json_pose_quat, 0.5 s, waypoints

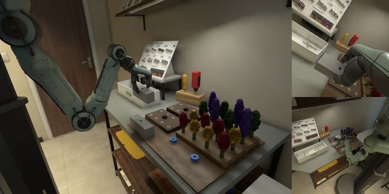R 419 -318 182, 11 1 -99, 73 -68 7, 27, tips 20 23 149, 20 86 150, 8 54 76, -14 52 67. Base. Camera -368 -574 446, 89 27 -35, 27 -96 -8
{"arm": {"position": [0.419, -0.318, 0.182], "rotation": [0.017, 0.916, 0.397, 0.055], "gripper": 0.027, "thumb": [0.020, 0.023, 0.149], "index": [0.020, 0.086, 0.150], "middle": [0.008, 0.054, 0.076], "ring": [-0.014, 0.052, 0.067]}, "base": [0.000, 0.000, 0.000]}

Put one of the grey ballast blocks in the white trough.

{"arm": {"position": [0.591, -0.214, 0.202], "rotation": [-0.005, 0.914, 0.401, 0.057], "gripper": 0.012, "thumb": [0.023, 0.057, 0.139], "index": [0.025, 0.053, 0.139], "middle": [0.008, 0.053, 0.076]}}
